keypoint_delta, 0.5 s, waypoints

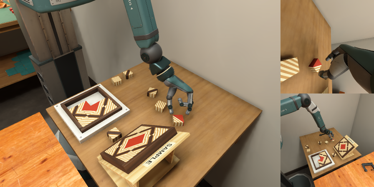R 146 517 481, -3 88 -48, 100 0 -5, 27, tips 15 18 124, 16 76 126, 6 44 74. Base. Camera 575, 0 67 75, 100 0 0

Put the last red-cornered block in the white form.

R500535500496501500505501500t500500500i500499500m500500500 B500500500
